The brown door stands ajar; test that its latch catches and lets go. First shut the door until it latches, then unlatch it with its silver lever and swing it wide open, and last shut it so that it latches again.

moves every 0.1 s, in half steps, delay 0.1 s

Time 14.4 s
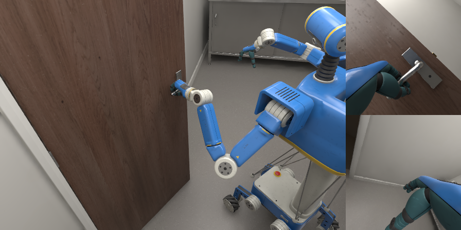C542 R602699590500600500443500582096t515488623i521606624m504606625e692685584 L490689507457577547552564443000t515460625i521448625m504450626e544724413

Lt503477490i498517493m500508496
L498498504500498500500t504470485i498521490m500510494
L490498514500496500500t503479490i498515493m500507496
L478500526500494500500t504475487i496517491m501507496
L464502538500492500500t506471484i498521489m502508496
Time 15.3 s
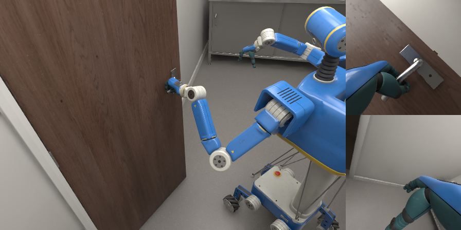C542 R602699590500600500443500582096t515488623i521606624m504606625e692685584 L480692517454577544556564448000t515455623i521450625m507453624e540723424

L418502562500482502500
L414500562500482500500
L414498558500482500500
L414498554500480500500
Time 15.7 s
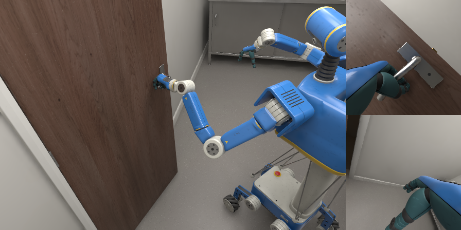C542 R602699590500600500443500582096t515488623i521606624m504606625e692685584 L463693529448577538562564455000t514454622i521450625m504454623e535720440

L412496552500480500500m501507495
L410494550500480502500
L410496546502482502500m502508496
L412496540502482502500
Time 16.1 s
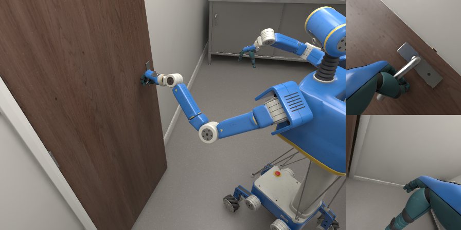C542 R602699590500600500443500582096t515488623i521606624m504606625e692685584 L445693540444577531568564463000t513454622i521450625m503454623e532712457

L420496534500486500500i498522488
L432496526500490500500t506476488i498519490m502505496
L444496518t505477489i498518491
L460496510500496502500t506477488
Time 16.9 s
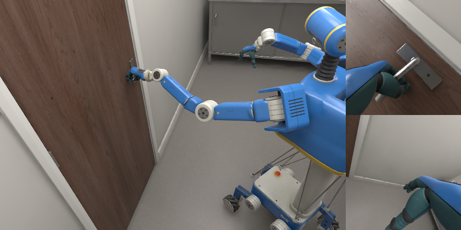C542 R602699590500600500443500582096t515488623i521606624m504606625e692685584 L425693549440576525570565471000t514453622i522451625m503456622e529695474

Lt506473485
Li497522488
L500502496
L508502494m502507496
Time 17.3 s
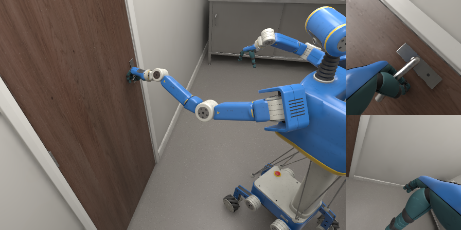C542 R602699590500600500443500582096t515488623i521606624m504606625e692685584 L425693549440576524571564471000t513453622i521452625m503456623e529695474

L516502490
L524500488t504484493i498511494m502501498
L528498486t504482491i498513493m501502497
L522498490t505478489i498517491m501504497
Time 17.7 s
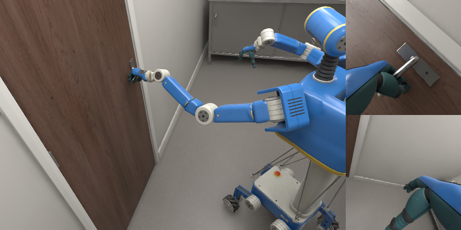C542 R602699590500600500443500582096t515488623i521606624m504606625e692685584 L428694547441577524571564471000t514453622i521450625m504454624e529698472

Lt505473485i498525488m501510495
hold
hold
Lt504480489i498520490m501507497
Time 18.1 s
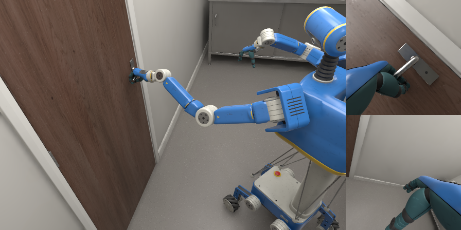C542 R602699590500600500443500582096t515488623i521606624m504606625e692685584 L429694547441577524572563471000t514452622i521450626m503454623e530700471

Lt503487493i498514494m501504498
Lt502494497i500509497m501502500
L506500498502500502500t501502499i502503499m501499501
L500508502508500500500t500504500i503504499m500498502
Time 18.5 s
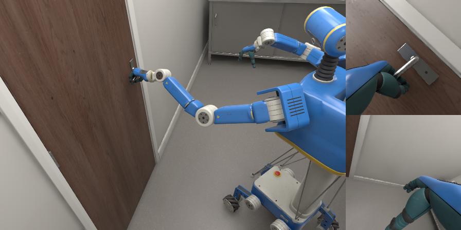C542 R602699590500600500443500582096t515488623i521606624m504606625e692685584 L429694547442578524572563471000t514453622i521448626m503454624e530700471

L498520506514502498500
L500536512522502496500i500502499
L504546516528500494500
L510552522532500492500i499502499
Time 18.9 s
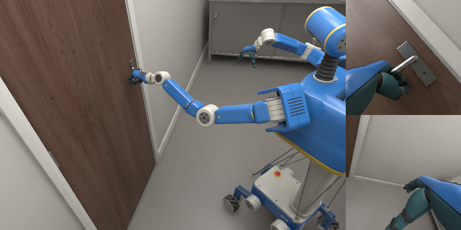C542 R602699589500600500443500582096t515488623i521606624m504606625e692685584 L428697549444576533574563478000t514456622i524449626m503454625e530701472

L514554528532500492500
L518552536534500492500
L520548542532500494500t499501500
L522542544526500496500t499502500i501500500
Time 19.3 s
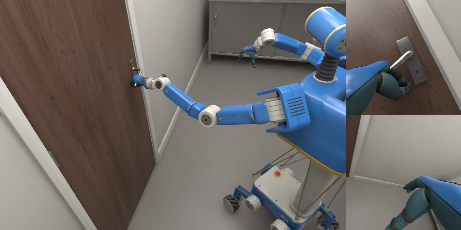C542 R602699589500600500443500582096t515488623i521606624m504606625e692685584 L429705553450571550579561492000t514456622i523450625m503454625e534704474

L524536542520498498500
L524526532510500500500m499497501
L526518522i500499500
L532518514494502504500t499501500
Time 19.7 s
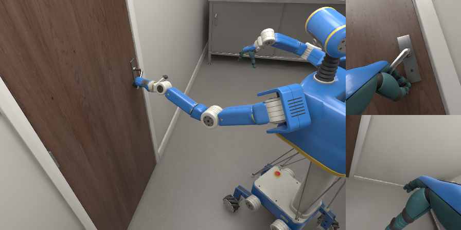C542 R602699588500600500443500582096t515488623i521606624m504606625e692685584 L432708557454565561581558500000t514457622i524451625m503453625e537707477

L536518512
L530518516494500504500
hold
Lm500501500
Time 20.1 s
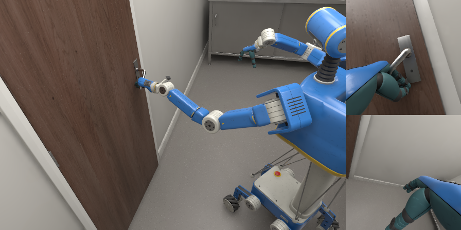C542 R602698588500600500443500582096t515488623i521606624m504606625e692685584 L436708556455564562581559499000t513458622i523452625m502451626e538712473

hold
L510518524
L524518516490498504500
L544518508490502504500
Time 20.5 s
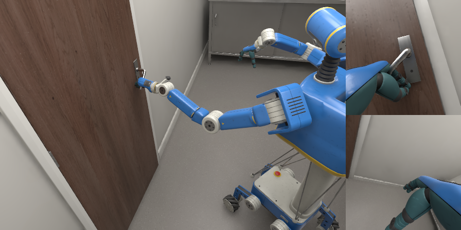C542 R602699589500600500443500582096t515488623i521606624m504606625e692685584 L436708556455564563581558498000t513458622i523451625m502452626e538712473

L568514488488506506500i500499500m501501499
L586506468482510510500
L592494446474514514500t501499500
L588480430468514518500e498532392
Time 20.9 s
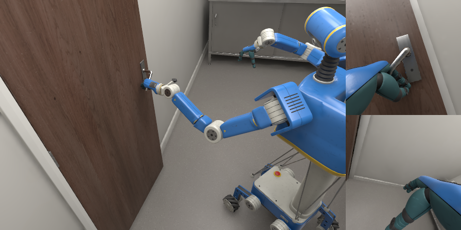C542 R602699589500600500443500582096t515488623i521606624m504606625e692685584 L447708549458567561580560489000t513458622i523452625m503452625e540720464

L580470424462516520500e488510388
L574462424460516522500e482494392
L572460424464516522500e482484398
L576458422466516522500
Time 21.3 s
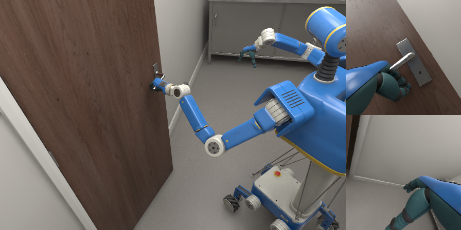C542 R603699590500600500443500582096t515488623i521606624m504606625e692685584 L462700534456574550569564466000t513458622i523452625m503452625e538723442

L582464418474518518500m501502500
L590472416484522512500
L594482416492524506500
L594490414496522502500m500502499
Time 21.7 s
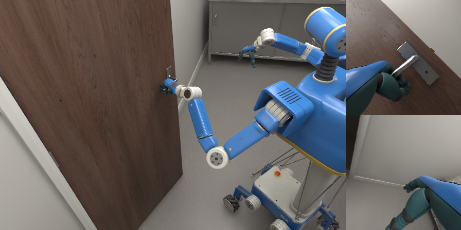C542 R602699590500600500443500582096t515488623i521606624m504606625e692685584 L478695518454577544557564448000t513459622i523452625m504452626e537720421

L592494412500522500500
L586496410500522500500
L582496406500522500500
L578498404500522500500
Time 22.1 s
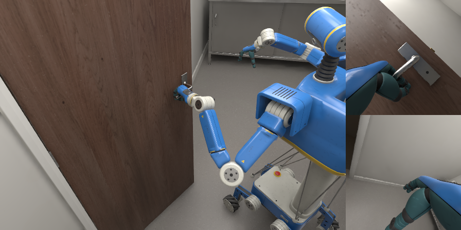C542 R602699590500600500443500582096t515488623i521606624m504606625e692685584 L496694501460577550548564440000t513459622i523452625m503453626e548719399

L576498400500522500500
L572498398500522500500
L568498396500522500500e616474416
L562498394502520500500e622484438
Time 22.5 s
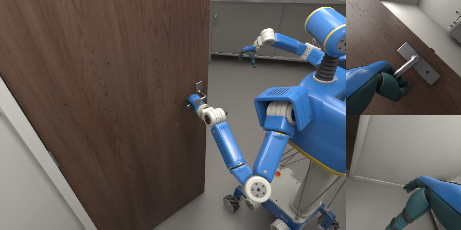C542 R602699590500600500443500582096t515488623i521606624m504606625e692685584 L510694481468577555538564433000t513459622i523452625m503453626e567714378

L558496390502516500500e624500460
L554496388502512500500
L550496386504510500500
L546496384504508500500
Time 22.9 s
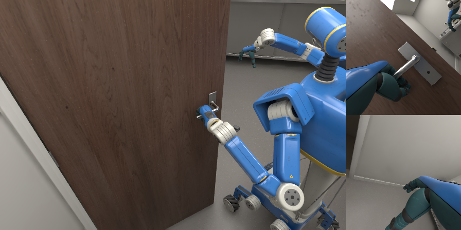C542 R602699590500600500443500582096t515488623i521606624m504606625e692685584 L522694460473576559531565430000t513459622i523452625m503453626e591714368

L542496382506506500500
L538496380506504502500
L532496380506502502500t500499499
L528496378504500502500
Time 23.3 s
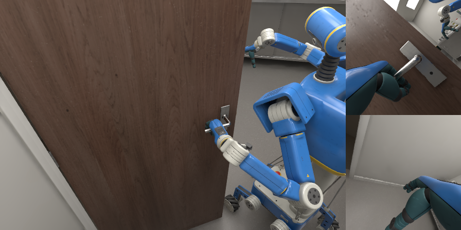C542 R602699590500600500443500582096t515488623i521606624m504606625e692685584 L529693436474574562528568432000t513459622i523452625m503453626e610718371

L522496378506498500500e540492504
L518496378506498502500e516502508
L514496376506498502500e498508506
L510496376506496502500e490502498
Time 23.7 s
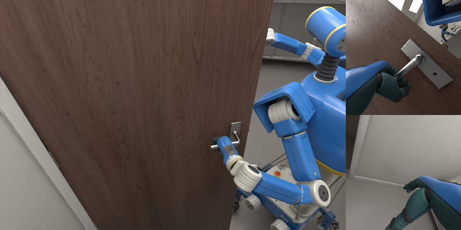C542 R602699590500600500443500582096t515488623i521606624m504606625e692685584 L533692412472571565528571435000t513459622i523452625m503453626e618718373

L504496376506494502500e490486486
L500494374506494502500e488476480
L496494376506494504500e480470474
L492494378506492504500
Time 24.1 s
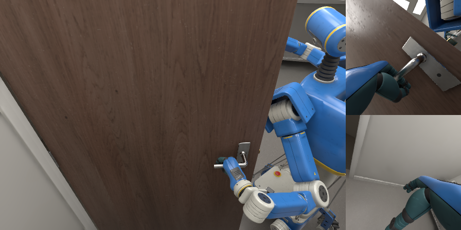C542 R602699590500600500443500582096t515488623i521606624m504606625e692685584 L534692388469567567529574439000t513459622i523452625m503453626e616717372

L486496378506490504500
L482496378506490502500
L480494386506490502500
L482494400506490502500
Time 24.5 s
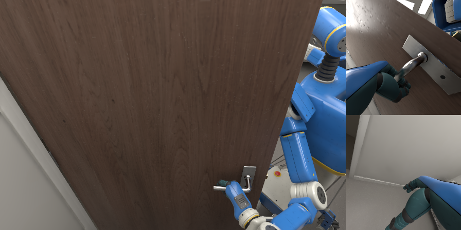C542 R602699590500600500443500582096t515488623i521606624m504606625e692685584 L530691364463564568531577444000t513459621i523452625m503453626e610710366

L484496422504492504500i501496501m500498499
L488498446502494502500i501498501m500501499
L494496472
hold
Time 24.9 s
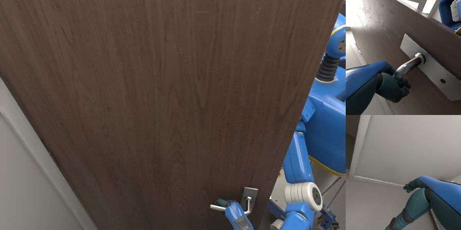C542 R602699589500600500443500582096t515488623i521606624m504606625e692685584 L527691349459561568532580448000t513459621i523452625m503452625e601703362

Lt502486495i498508497m501506497
Lt504474489i497517492m502510494
L502496502500498500500t505470486i496520489m502512493
L504496504t505473487i497519489m502512492
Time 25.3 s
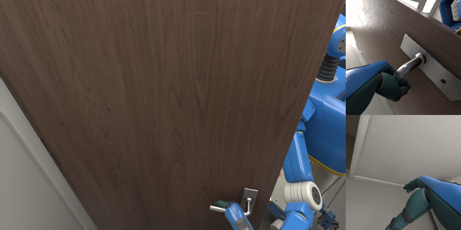C542 R602699589500600500443500582096t515488623i521606624m504606625e692685584 L527691349459561568532579448000t512455621i520452625m504452626e601702361

L506498516498500500500t507472486i500520489m501512493
L512498534498502500500t506479491i500515493m500511494
L516498558496506498500t506479490i499514493
L520498580494506498500t506476488i499517491m500513493e542534518
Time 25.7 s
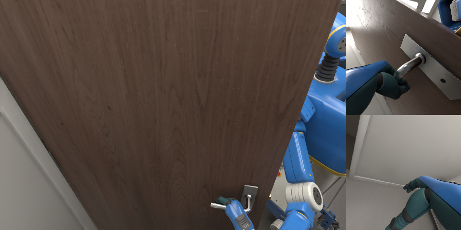C542 R602699589500600500443500582096t515488623i521606624m504606625e692685584 L528691352460561568531579448000t512453622i520453625m506450627e602704362

L522498602494508496500t507472486i498521489m498515491e548538524
L522500618494508496500i498521489e548542530
L520500624492510496500
L516500624492508496500t506476488i498516492m501514492
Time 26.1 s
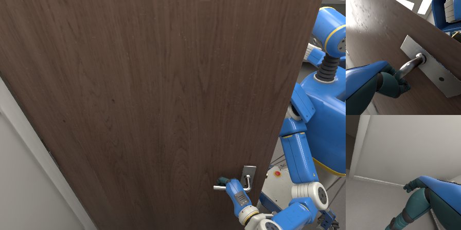C542 R602699589500600500443500582096t515488623i521606624m504606625e692685584 L532691372465565568530576443000t512452622i521455624m503450627e611711367

L512500624494508496500t505483492i499511495m502511494
L508500622494508498500t503491496i500506498m501508496
L502502620494508498500t502498499i502501500m499506498
L500500620494506498500t502502500i504498501m499504498e506518516
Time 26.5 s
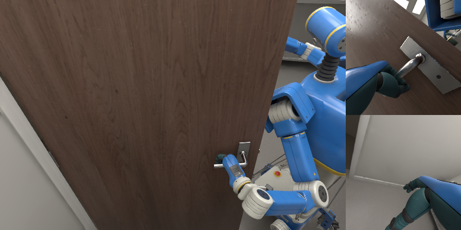C542 R602699589500600500443500582096t515488623i521606624m504606625e692685584 L534692397470569566529572437000t511453622i521455624m503449627e616718372

L494500622494504498500t501502500e498514510
L490500622494504498500e490512506
L486500622496502498500i501499500
L480500620496502498500t501501500
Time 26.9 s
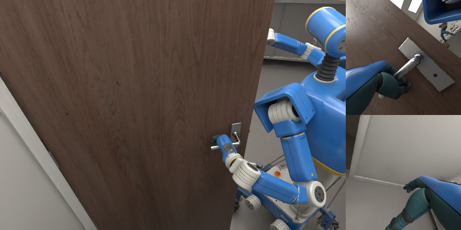C542 R602699589500600500443500582096t515488623i521606624m504606625e692685584 L532693421473572564528569433000t512454622i523453625m502450627e616721375

L476500620496500498500m501502499
L472500618494500498500t502499500i500497501m501499499
L468500616494498498500t502497499i499498500m501500498
L464500614496496498500t503495499i499499500m501501498
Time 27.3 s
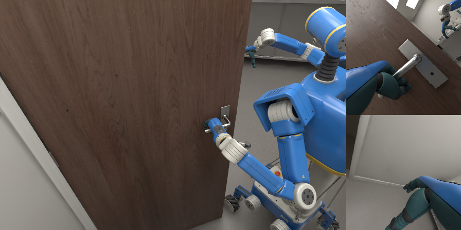C542 R602699590500600500443500582096t515488623i521606624m504606625e692685584 L527693444475575561529566431000t512455622i523454624m503450627e607722374

L460500614498494500500t503494499i499501499m501503498
L456498612498492500500t503493499i499502499m501504498
L450498610498488500500
L444498606498484500500t503497500i499500500m501503498
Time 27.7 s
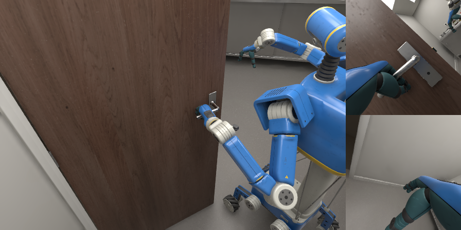C542 R602699590500600500443500582096t515488623i521606624m504606625e692685584 L519694467474577559532564431000t512453622i522454624m503448626e588719373

L438498604498480500500t503503501i500496501m501501499
L436498602500478500500t502504501m500500499
L432496600500478500500i501496501m500501499e392518590
L430496596500478502500i501497501
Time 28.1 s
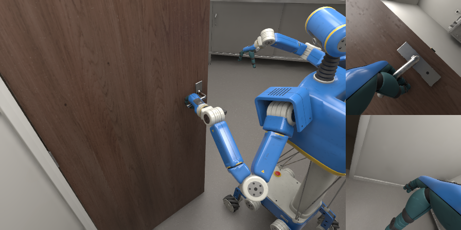C542 R602699589500600500443500582096t515488623i521606624m504606625e692685584 L506694487467577554541564435000t512454622i522453624m503448626e565717381

L426496594500478502500t502502500
L424498592500476500500i501497501
L420498588500478500500t501502500i501497501
L416496586500478502500t501501500
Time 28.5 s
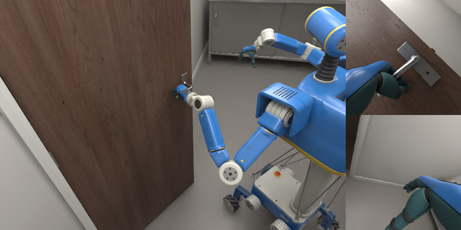C542 R602699590500600500443500582096t515488623i521606624m504606625e692685584 L491694506459577549551563442000t512454622i522453625m503448626e547720402

L412496582500478502500i501497501
L410496580500478500500
L410498574500478500500t501501500i501497501
L406498572500478502500m500501500
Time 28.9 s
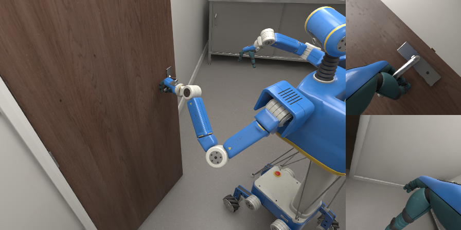C542 R602699590500600500443500582096t515488623i521606624m504606625e692685584 L473694522452577542559563450000t512454621i523452625m503448626e537719423

L404496568500478502500
L402496564500478502500i501498501
L398496560500478500500t501502501
L396498556502480500500
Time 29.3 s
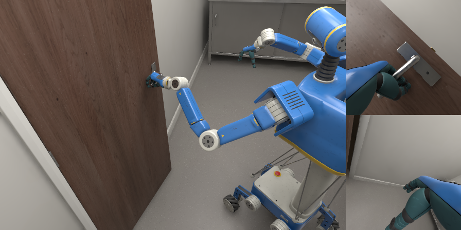C542 R602699590500600500443500582096t515488623i521606624m504606625e692685584 L453694536446577534566563459000t512455621i523451625m503449626e531715444

L394498552502480500500t500501500
L396498546500480502500
L410498536500484502500
L428496526500490502500
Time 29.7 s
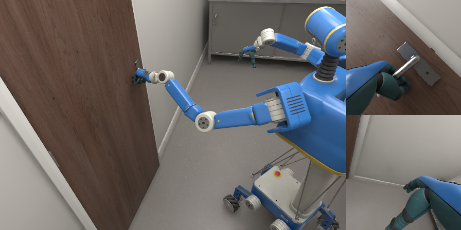C542 R602699590500600500443500582096t515488623i521606624m504606625e692685584 L432694546442577526571563468000t512455621i524450626m503448627e528703464

L450496516
L468496508
L478500504i500501500
Lm498491503
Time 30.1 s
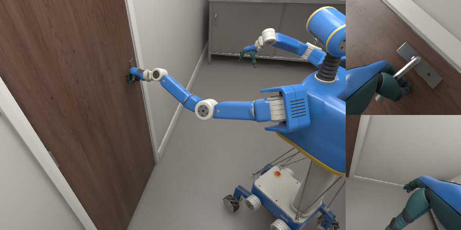C542 R603699589500600500443500582096t515488623i521606624m504606625e692685584 L424693548441577524571564471000t514459622i524451625m504458623e528693474

L482504502t499490497i499504498m499493502
Lt501477491i497514494m499500500
Lt501480493i497511495
L492504496m500499500
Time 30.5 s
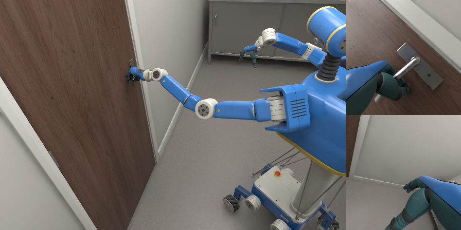C542 R603699590500600500443500582096t515488623i521606624m504606625e692685584 L424693549439576524570565471000t514459623i518452624m504459623e528692474

L508504490t503480493
L522504484
L534502482t502483494m501502499
L534498484t501495499i496500500m500497500
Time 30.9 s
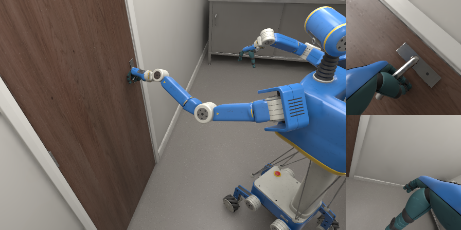C542 R602699590500600500443500582096t515488623i521606624m504606625e692685584 L426694548440577524571564471000t515453622i525455624m504455624e528696471

Lt501498500i495498500m501497500
Lt502482492i493512494m501507496
Lt503482491i495518491
Lt503481491i496519491
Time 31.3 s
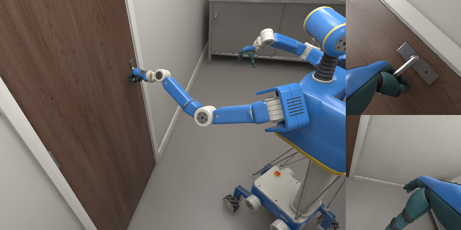C542 R602699590500600500443500582096t515488623i521606624m504606625e692685584 L428694547442578524572563471000t515452622i525451625m504453625e528699469

Lt503481491m501509496
Lt503483491i497514493m500508496
Lt502491495i499510496m499506498
L508492498t501495496i501505498m498502499
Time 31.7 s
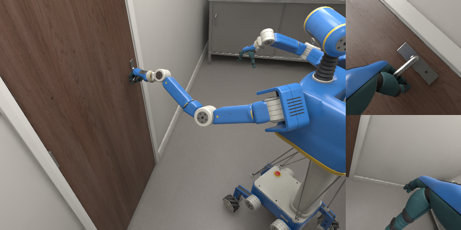C542 R602699590500600500443500582096t515488623i521606624m504606625e692685584 L429694547442578524572563471000t512451622i520452625m503452625e528699469

L504490498t501516502i503486504m500486503
L506486498t499537503i501466504m499465503
L510482496t499544502i502457502m497458502
L508484496502500502500t500535500i501469499m500474499
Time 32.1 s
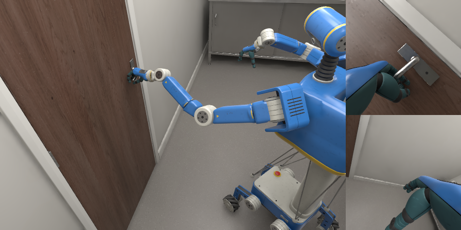C542 R602699590500600500443500582096t515488623i521606624m504606625e692685584 L429693547442578524572563470023t513472624i525432629m502434628e528698469

L506488496t501518499i500482498m500479498
L502488496i499487496m501483497
L502488496t501501500i498488496m502482497
L502486494i497490495m503484497
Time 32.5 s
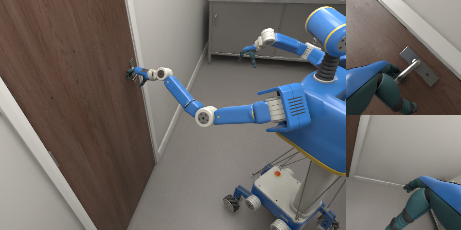C542 R603699590500600500443500582096t515488623i521606624m504606625e692685584 L431691546441577524571564471067t514497624i524413627m502417625e528700468

L502486494i496493497m504485498
L504484494t501500500i496496498m503488499
L508482494t501499501i496499500m502490500
L514476492i500504502
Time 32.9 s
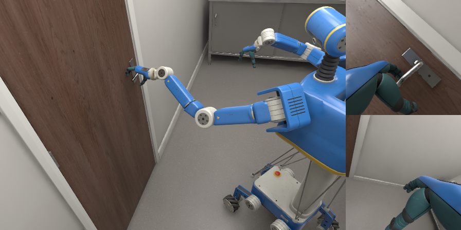C542 R602699590500600500443500582096t515488623i521606624m504606625e692685584 L432689545441577525571564471076t514496624i520405623m506406623e528700467

L520470490i501505503m500497501
L528462488i502505502m499504501
L534456486m498509502e494498486
L544450482
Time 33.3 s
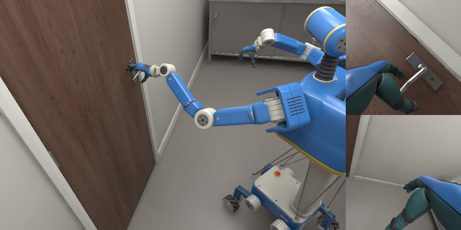C542 R602699590500600500443500582096t515488623i521606624m504606625e692685584 L436683544441577525571564471074t515495625i520410625m506403624e528700466

L558444478m499506501
L576446476
L590452472
L598464470
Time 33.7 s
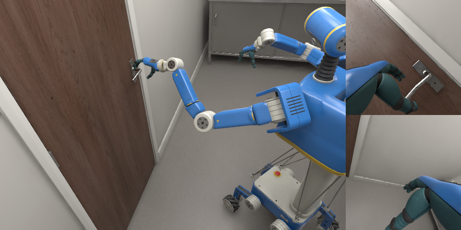C542 R602699590500600500443500582096t515488623i521606624m504606625e692685584 L448674539441577525571564471070t515495625i521410625m504410626e527701462

L600472470
L592482472
L578490476
L552496484
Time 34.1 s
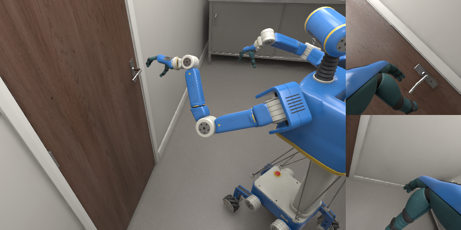C542 R602699590500600500443500582096t515488623i521606624m504606625e692685584 L467669534441577525571564471070t515495625i521410625m504411626e529707458

hold
L508498498
hold
L502496498
hold
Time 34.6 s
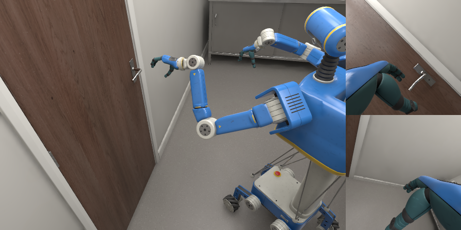C542 R602699590500600500443500582096t515488623i521606624m504606625e692685584 L471669532441577525571564471070t515495625i521410625m504411626e529708457

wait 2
L500496496
hold
L502496498
hold
